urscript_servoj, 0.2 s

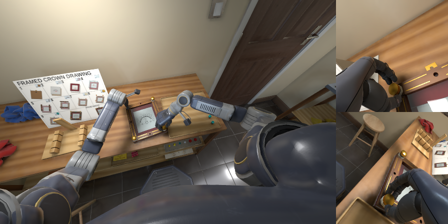R joints 49 55 -99 95 84 -61 -54, 384 -58 854, 0 0 -100, -10 99 0, 16, tips 13 32 124, 24 64 126, 6 62 125, -10 41 60, -21 40 55. L joints 22 37 -52 77 3 -74 46, 598 155 853, 0 -1 -100, -96 -27 1, 28, tips 15 -26 124, 23 -68 125, 7 -69 125, -10 -40 60, -21 -40 55. Torso joints 620. Base. Head -13 57. Camera 103 -15 1467, 52 -12 -84, -22 -97 0
servoj([0.8585, 0.9664, -1.7233, 1.6658, 1.4604, -1.0718, -0.9437]) # right
rq_move(213) # right
set_thumb([0.013, 0.032, 0.124]) # right
set_index([0.024, 0.064, 0.126]) # right
set_middle([0.006, 0.062, 0.125]) # right
set_ring([-0.010, 0.041, 0.060]) # right
set_little([-0.021, 0.040, 0.055]) # right
servoj([0.3922, 0.6422, -0.9116, 1.3432, 0.0500, -1.2867, 0.8110]) # left
rq_move(181) # left
set_thumb([0.015, -0.026, 0.124]) # left
set_index([0.023, -0.068, 0.125]) # left
set_middle([0.007, -0.069, 0.125]) # left
set_ring([-0.010, -0.040, 0.060]) # left
set_little([-0.021, -0.040, 0.055]) # left
set_torso([0.620])
set_base([0.000, 0.000, 0.0000])
set_head([-0.2265, 0.9997])

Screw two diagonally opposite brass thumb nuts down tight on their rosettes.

servoj([0.8579, 0.9665, -1.7238, 1.6706, 1.4598, -1.0725, -0.9382]) # right
rq_move(254) # right
set_thumb([0.018, 0.061, 0.113]) # right
set_index([0.021, 0.049, 0.121]) # right
set_middle([0.005, 0.050, 0.120]) # right
set_ring([-0.010, 0.042, 0.057]) # right
set_little([-0.021, 0.040, 0.054]) # right
servoj([0.2899, 0.6770, -0.8876, 1.2840, -0.0541, -1.4191, 1.0828]) # left
rq_move(195) # left
set_thumb([0.015, -0.031, 0.125]) # left
set_index([0.023, -0.069, 0.125]) # left
set_middle([0.006, -0.064, 0.125]) # left
set_ring([-0.010, -0.041, 0.066]) # left
set_little([-0.021, -0.039, 0.060]) # left
set_base([0.000, 0.000, 0.0001])
set_head([-0.2251, 0.9988])
